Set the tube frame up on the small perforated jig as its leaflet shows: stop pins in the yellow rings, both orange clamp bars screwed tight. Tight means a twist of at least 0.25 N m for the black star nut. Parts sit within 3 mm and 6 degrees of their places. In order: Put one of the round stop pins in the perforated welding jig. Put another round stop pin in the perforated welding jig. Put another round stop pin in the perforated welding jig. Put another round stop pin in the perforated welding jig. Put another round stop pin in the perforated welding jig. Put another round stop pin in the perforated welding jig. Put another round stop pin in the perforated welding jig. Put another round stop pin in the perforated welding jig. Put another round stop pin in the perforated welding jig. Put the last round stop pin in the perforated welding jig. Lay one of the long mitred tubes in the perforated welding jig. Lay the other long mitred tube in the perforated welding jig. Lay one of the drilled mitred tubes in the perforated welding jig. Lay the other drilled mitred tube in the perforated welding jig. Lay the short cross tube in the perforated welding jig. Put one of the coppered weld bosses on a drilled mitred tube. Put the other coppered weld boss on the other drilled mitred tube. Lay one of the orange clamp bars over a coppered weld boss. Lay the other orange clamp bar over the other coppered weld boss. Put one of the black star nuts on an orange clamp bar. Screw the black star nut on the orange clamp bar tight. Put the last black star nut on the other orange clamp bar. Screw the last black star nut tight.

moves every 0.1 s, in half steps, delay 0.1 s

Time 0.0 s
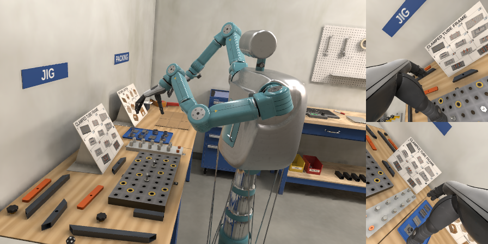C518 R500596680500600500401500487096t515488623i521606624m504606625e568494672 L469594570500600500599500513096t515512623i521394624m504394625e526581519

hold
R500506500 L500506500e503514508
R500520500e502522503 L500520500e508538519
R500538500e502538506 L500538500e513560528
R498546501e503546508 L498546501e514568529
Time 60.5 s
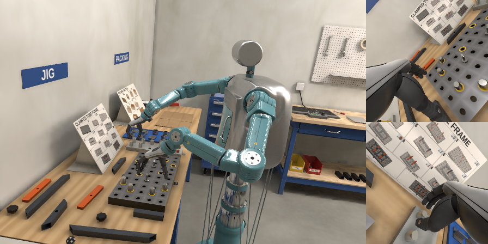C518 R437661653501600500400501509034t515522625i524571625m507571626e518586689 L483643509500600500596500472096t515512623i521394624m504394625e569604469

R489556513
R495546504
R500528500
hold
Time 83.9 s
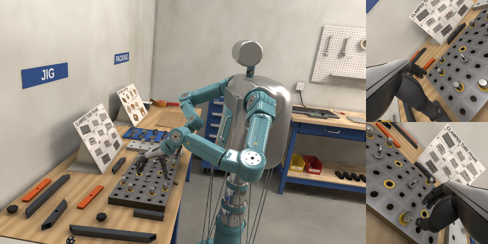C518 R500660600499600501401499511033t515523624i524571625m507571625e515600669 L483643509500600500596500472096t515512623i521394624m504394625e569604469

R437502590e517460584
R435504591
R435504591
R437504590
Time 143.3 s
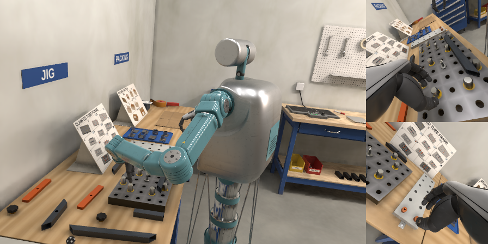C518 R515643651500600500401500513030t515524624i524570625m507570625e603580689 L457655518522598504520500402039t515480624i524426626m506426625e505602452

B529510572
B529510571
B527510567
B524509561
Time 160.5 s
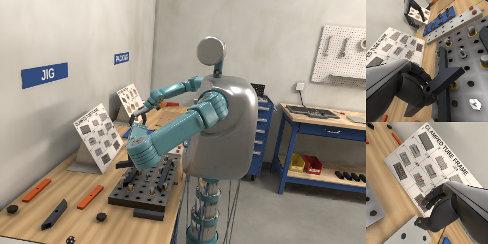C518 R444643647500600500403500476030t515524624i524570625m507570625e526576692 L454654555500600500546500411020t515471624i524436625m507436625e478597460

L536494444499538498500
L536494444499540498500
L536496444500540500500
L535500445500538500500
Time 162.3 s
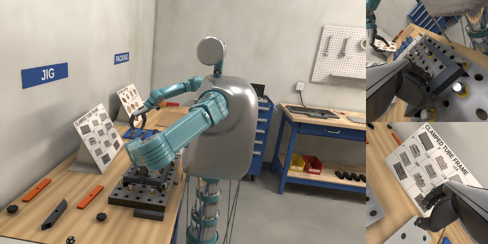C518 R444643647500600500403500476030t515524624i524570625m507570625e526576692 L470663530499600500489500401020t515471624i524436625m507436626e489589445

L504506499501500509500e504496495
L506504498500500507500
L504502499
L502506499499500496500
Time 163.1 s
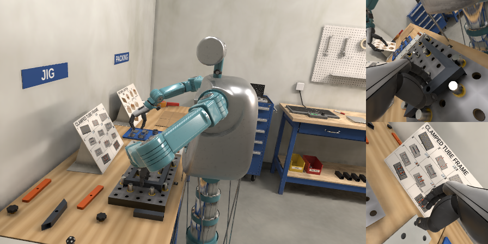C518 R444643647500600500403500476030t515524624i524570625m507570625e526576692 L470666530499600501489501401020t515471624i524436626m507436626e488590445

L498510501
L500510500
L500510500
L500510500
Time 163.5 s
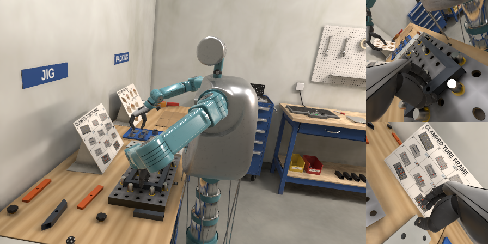C518 R444643647500600500403500476030t515524624i524570625m507570625e526576692 L470669530499600501489501401020t515471624i524436626m507436626e488591446

L500508500
hold
hold
Li498509497m499509496
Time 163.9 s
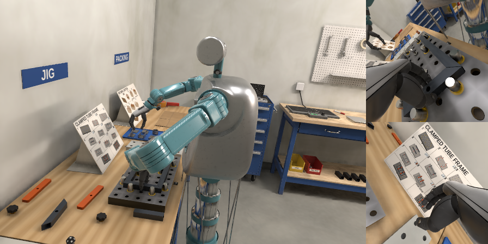C518 R444643647500600500403500476030t515524624i524570625m507570625e526576692 L470671530499600501489501401020t515471624i524436626m507436626e488592446

hold
L500500500t501492498i499505499m500504498
Lt500499500i501500500m501500500
Lt500501500i501499500m500499500
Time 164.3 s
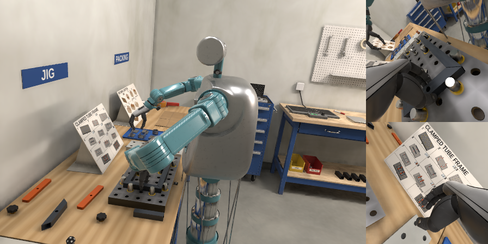C518 R444643647500600500403500476030t515524624i524570625m507570625e526576692 L470671530499600501489501401021t515472624i524436626m506436625e488592446

Lt500501500i500498500m500498500
Lt500502500i500498500m500498500
Lt500502500i500497500m500497500
Lt500508500i500491500m500491500
Lt500510500i499489500m500489500
Lt500508500i499492500m500492500
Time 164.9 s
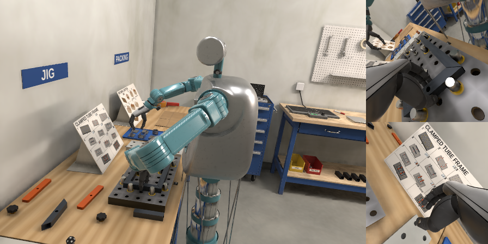C518 R444643647500600500403500476030t515524624i524570625m507570625e526576692 L470671530499600501489501401027t515475624i525432626m507432626e488592446

Lt500504500
hold
hold
L500484500
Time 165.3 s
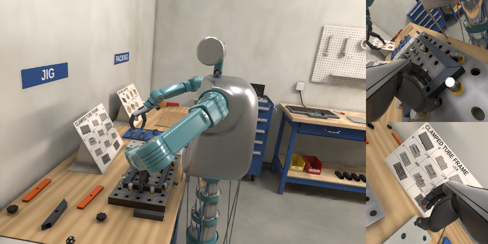C518 R444643647500600500403500476030t515524624i524570625m507570625e526576692 L470671530499600501489501401046t515484624i524423626m507423626e488592446

L500458500
L490444493500494500500
L470452482500482500500
L453470470499472498500
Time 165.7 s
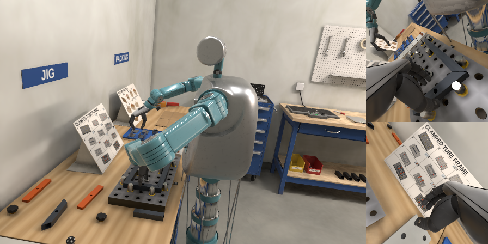C518 R444643647500600500403500476030t515524624i524570625m507570625e526576692 L468662529499600501492501400046t515484624i524423626m507423626e489589444

L441486463500464500500
L436496460500462500500
L435500458500460500500
L435500461500460500500
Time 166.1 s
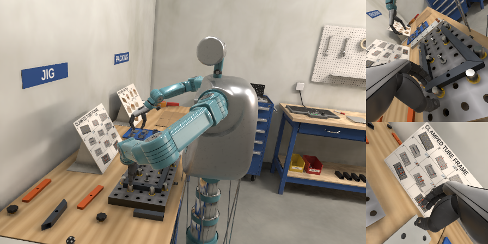C518 R444643647500600500403500476030t515524624i524570625m507570625e526576692 L456659521500600500518501402046t515484624i524423626m507423626e492585440

L436502460500460500500e504490495
L435500458500462500500
L435500458500462500500
L436500460498460501500
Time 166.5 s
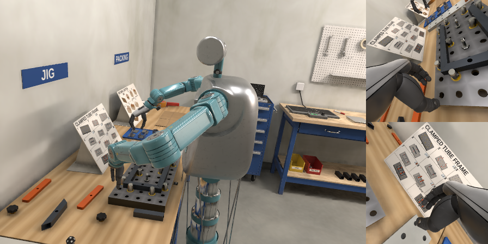C518 R444643647500600500403500476030t515524624i524570625m507570625e526576692 L442659513500600501546500411046t515484624i524423626m507423626e493583439

L436500460498460501500
L436500460500462500500
L435500458500462500500
L436500460498460501500
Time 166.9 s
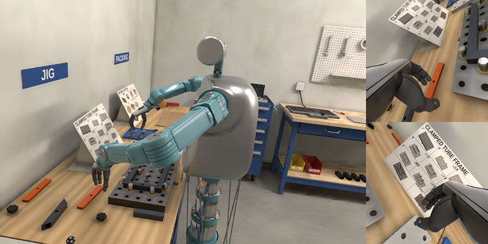C518 R444643647500600500403500476030t515524624i524570625m507570625e526576692 L428659504500600501570500428046t515484624i524423626m507423626e493584440

L436500460498460501500
L436500460500460500500
L435500458501460502500
L433500459500462503500
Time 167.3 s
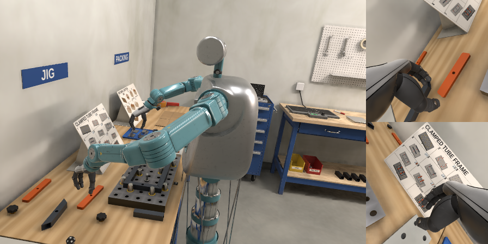C518 R444643647500600500403500476030t515524624i524570625m507570625e526576692 L415659495501600500588500452046t515484624i524423626m507423626e490585442

L435500458498462501500
L436500460498462501500e472504526
L437502461498462501500
L445516465500466500500
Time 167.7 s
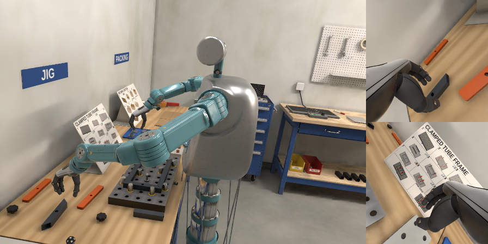C518 R444643647500600500403500476030t515524624i524570625m507570625e526576692 L401660486500600500598500478046t515484624i524423626m507423626e485587447

L460536475500474500500
L475550486498484501500
L488552494
L499540498
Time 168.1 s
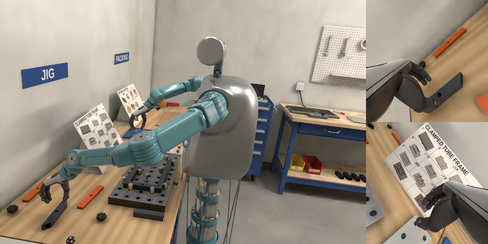C518 R444643647500600500403500476030t515524624i524570625m507570625e526576692 L393667482500600500600500495046t515484624i524423626m507423626e480591454

L502518499
hold
hold
hold
L500512500t500499500i500502500m500502500
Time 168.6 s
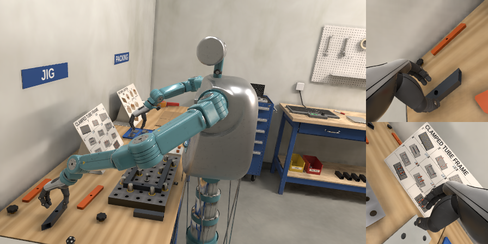C518 R444643647500600500403500476030t515524624i524570625m507570625e526576692 L393671481500600500600500495046t515484624i524423626m507423626e480594456

L500522500t500494499i500503499m500503499
L500530503t500497500i500503500m500503500
L500532500t500497500i500502500m500502500
L500530500t501492499i500505499m500504499
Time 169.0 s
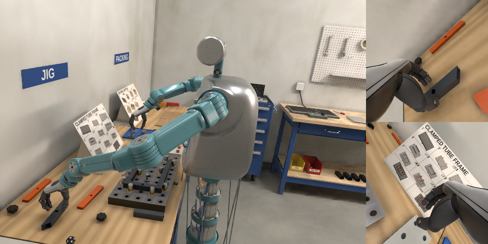C518 R444643647500600500403500476030t515524624i524570625m507570625e526576692 L393675481500600500600500495040t515480624i524425625m507425625e479596458

L500522500t500500501i500501500m500501500
Lt500494499i500504499m500504499
Lt499503501i500499501m500500501
L502500499t500502500
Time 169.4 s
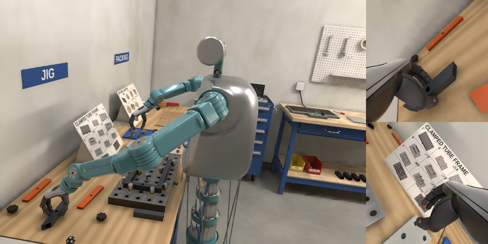C518 R444643647500600500403500476030t515524624i524570625m507570625e526576692 L393680482500600500600500495034t515477624i524428625m507427625e479598460

hold
Lt500497500i500503500m500503500
Lt500495500i500506500m500506500
Li500506500
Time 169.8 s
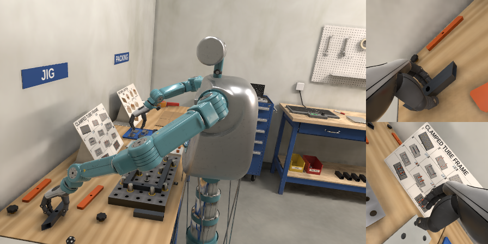C518 R444643647500600500403500476030t515524624i524570625m507570625e526576692 L393680482500600500600500495035t515478624i524428626m507428626e479598460

Lt500496500i500506500m500506500
Lt500496500i500507500m500506500
Lt500496500i500502499m500501499
Lt500497499i500503499m500502499
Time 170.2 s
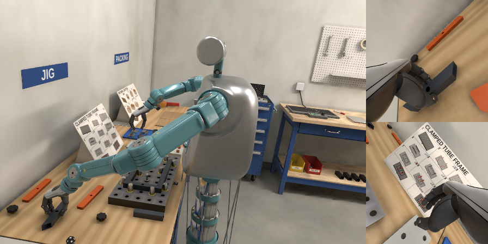C518 R444643647500600500403500476030t515524624i524570625m507570625e526576692 L393680482500600500600500495023t515473624i524435626m507435626e479598460

Lt501490497i499505498m499505498
Lt501484495i499509498m499509497
Lt501483495i499510497
L499496498t501482495m500509497
L499470498i498510497
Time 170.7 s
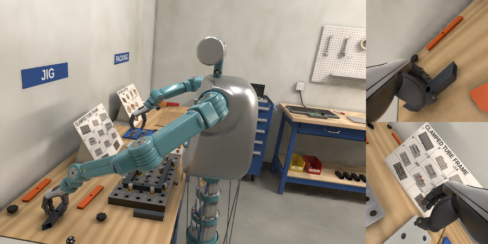C518 R444643647500600500403500476030t515524624i524570625m507570625e526576692 L393680482500600500600500495020t515472624i524437625m506437625e479598460

L498438501
L500410503e506452461
L504398505500502500500
L515406521502508499500
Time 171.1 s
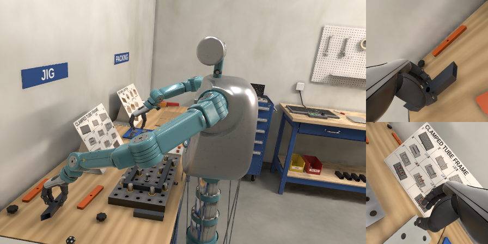C518 R444643647500600500403500476030t515524624i524570625m507570625e526576692 L393666482500600500600500495020t515472624i524437625m507437626e480593455

L530426545502518499500
L548454569500526500500
L561478587500534500500
L565492596499536498500
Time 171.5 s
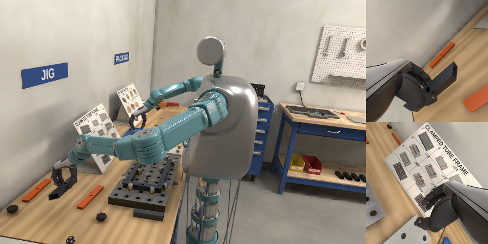C518 R444643647500600500403500476030t515524624i524570625m507570625e526576692 L401653493499600500598501480020t515472624i524437625m507437626e483586448

L566498595500536497500e498500501
L568500597502538499500e494498505
L566500595502538499500
L566498598502536499500
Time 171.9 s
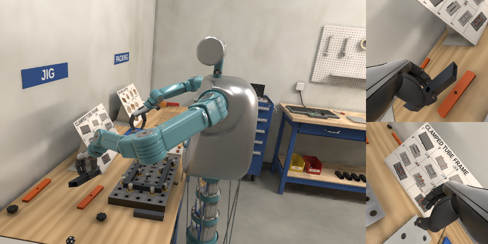C518 R444643647500600500403500476030t515524624i524570625m507570625e526576692 L415652513500600500589500454020t515472624i524437625m507437626e483586448

L566500598500536500500
L566500595500536500500
L566500595502536499500
L566498595502536499500
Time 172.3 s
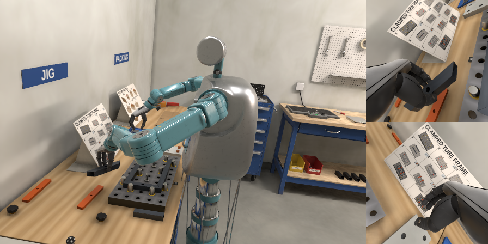C518 R444643647500600500403500476030t515524624i524570625m507570625e526576692 L429652534500600500574500433020t515472624i524437625m507437626e480589453

L566498595500536500500e470508547
L566498595500536500500
L565498596500536500500
L566500595499536498500
